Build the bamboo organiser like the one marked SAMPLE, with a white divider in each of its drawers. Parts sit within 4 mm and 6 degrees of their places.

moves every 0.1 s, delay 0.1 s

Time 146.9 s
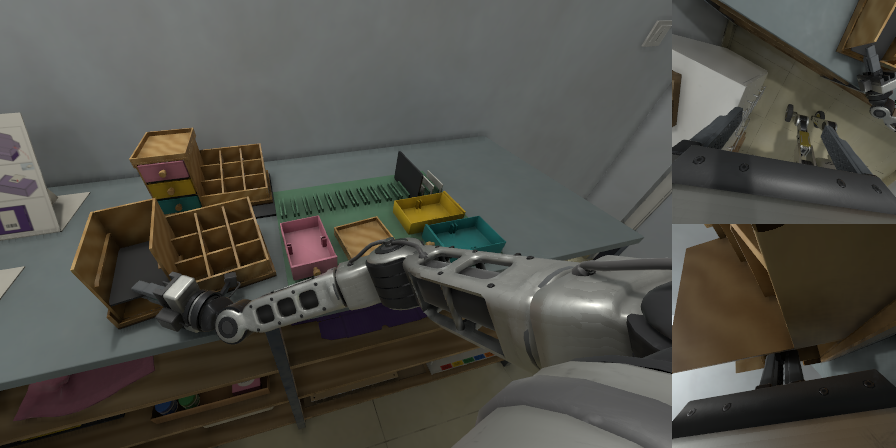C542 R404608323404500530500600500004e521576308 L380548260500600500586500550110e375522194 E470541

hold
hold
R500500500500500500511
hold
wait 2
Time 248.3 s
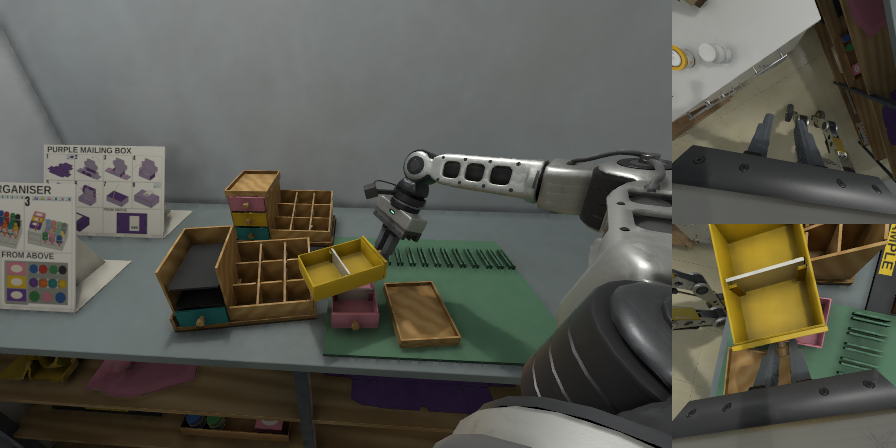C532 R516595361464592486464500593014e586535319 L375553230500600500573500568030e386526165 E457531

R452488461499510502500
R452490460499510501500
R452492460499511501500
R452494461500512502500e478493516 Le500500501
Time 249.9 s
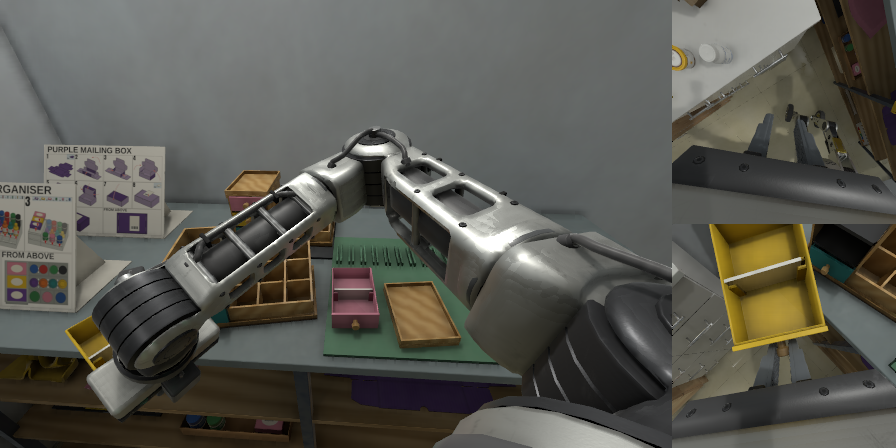C532 R440595296465590527561500579014e508532331 L375553230500600500573500568030e386526165 E457531

R492515491501523502500
R497514496501520501500
R499514499501519501500e484510488
R501514502501519501500e488510490
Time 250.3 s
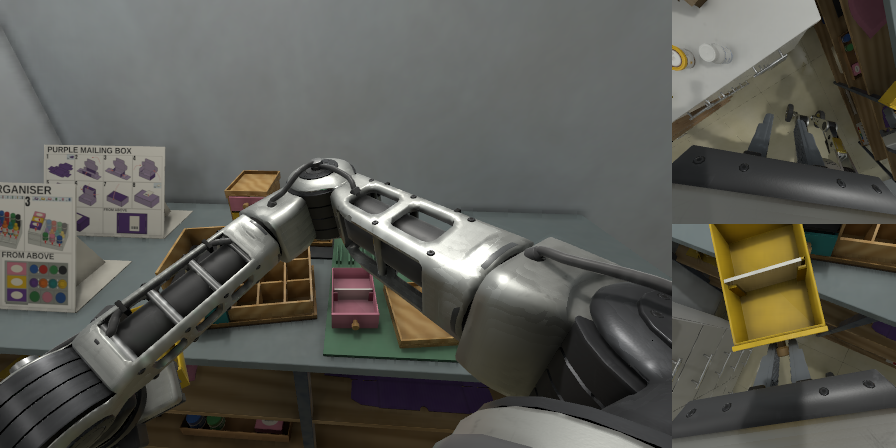C532 R435602291476588540586500551014e494539323 L375553230500600500573500568030e386526165 E457531

R502514506501518501500e492509493
R501515513501515501500e497511496
R500516518502511500500e500509499
R499513518502506500500
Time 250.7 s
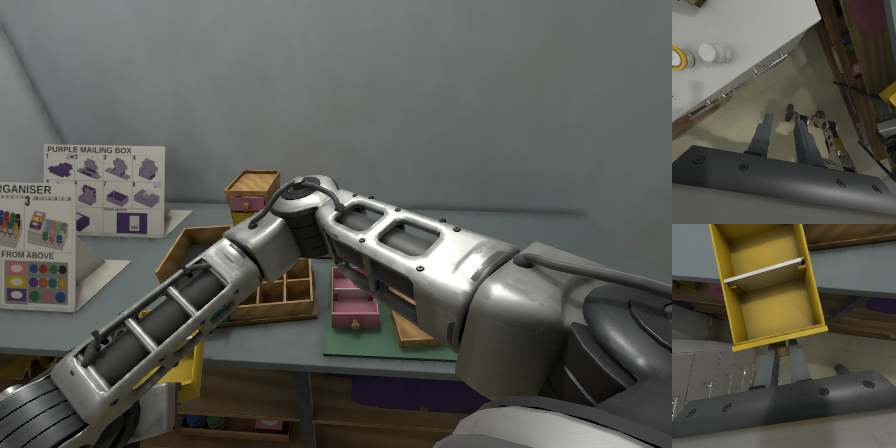C532 R435609294487588546596500527014e490543320 L375553230500600500573500568030e386526165 E457531

R499510514
R499505508
R500501503
hold
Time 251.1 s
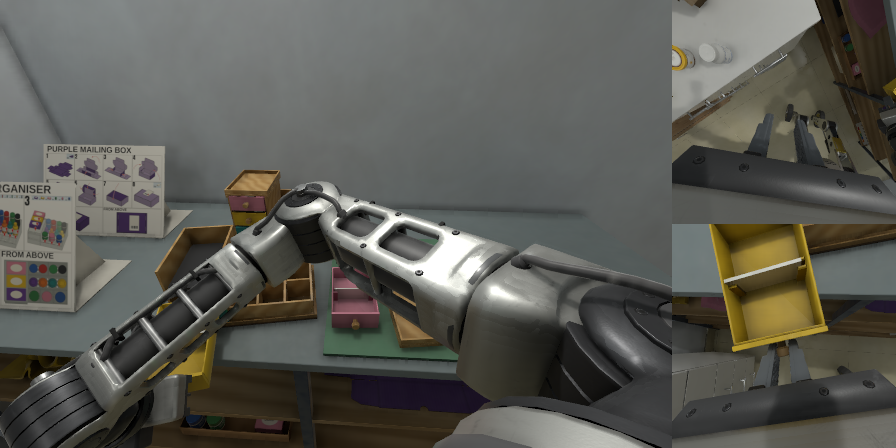C532 R435613300490587548598500521014e491545320 L375552230500600500573500568030e386526165 E457531

hold
hold
R500500500501500500500
hold
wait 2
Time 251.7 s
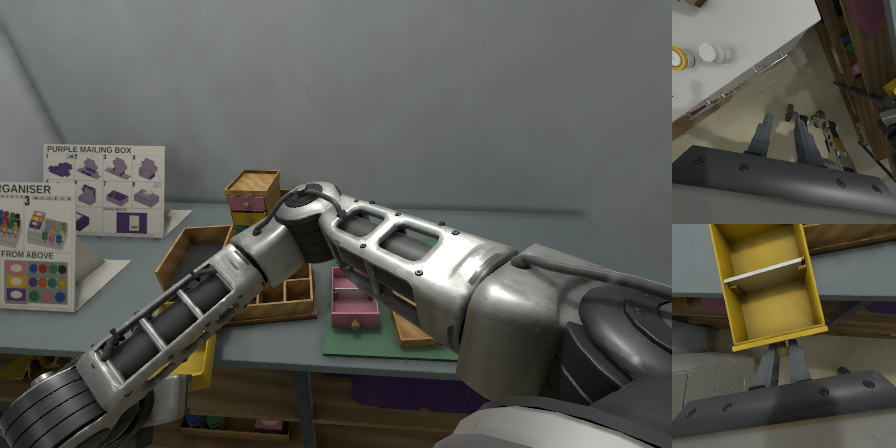C532 R435613300490587549598499522014e491545320 L375552230500600500573500568030e386526165 E457531

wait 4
R500499506
R500499511
R499499512
R499500510
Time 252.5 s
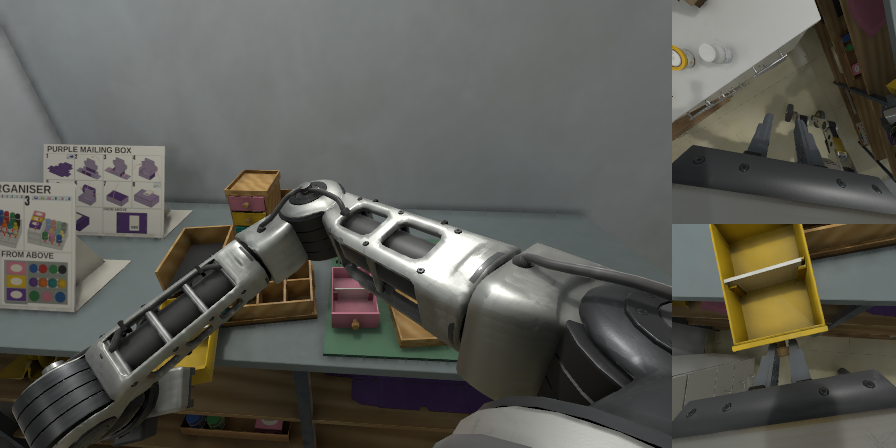C532 R435613303490587549598499522014e492545321 L375552230500600500573500568030e386526165 E457531

R500504506
R502507502
R504502501498500500500
R505494501495500499500
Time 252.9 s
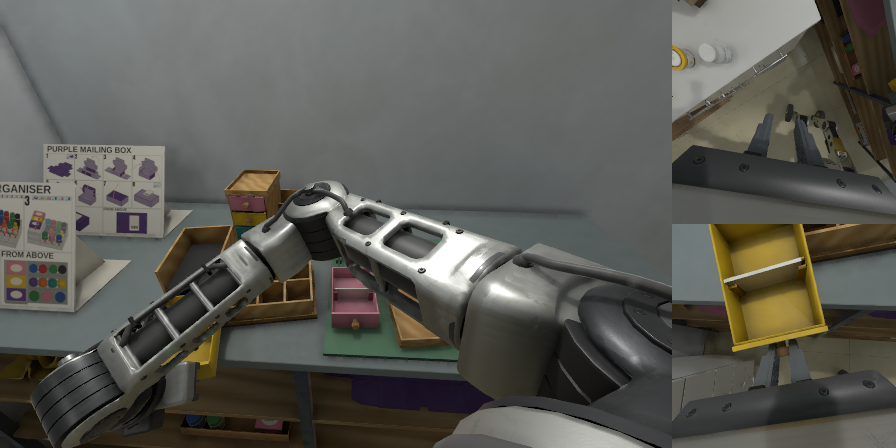C532 R435615305490587549598499522014e494545322 L375552230500600500573500568030e386526165 E457531

R504490501493500499500
R502490502493501499500
R499492506494501499500
R497494508496502499500
